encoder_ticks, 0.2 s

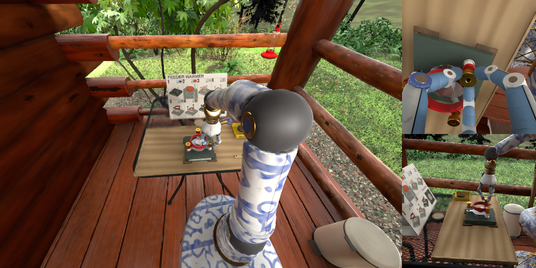R joints 5 10 7 113 -2 57 -157, 450 7 845, 1 -1 -100, -94 34 -1, 21, tips 0 -19 146, 16 8 146, -16 9 145. Torso joints 354. Camera 19 136 1379, 67 -12 -73, -18 -98 0
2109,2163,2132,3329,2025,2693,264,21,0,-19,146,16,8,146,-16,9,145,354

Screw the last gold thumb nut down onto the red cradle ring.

2081,2163,2101,3328,2034,2694,570,6,0,-12,143,6,3,141,-7,3,141,354
